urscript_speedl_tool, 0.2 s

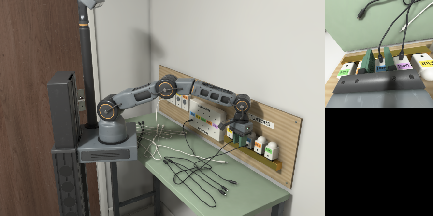R 353 666 1340, 2 100 2, -52 0 86, 27. Base. Camera 837, 0 35 94, 100 0 0

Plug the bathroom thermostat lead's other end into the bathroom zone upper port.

speedl(in_tool([0.167, 0.051, -0.109, 0.02, 0.00, 0.44]), a=5)
rq_move(183)
set_base([0.000, 0.000, 0.00])
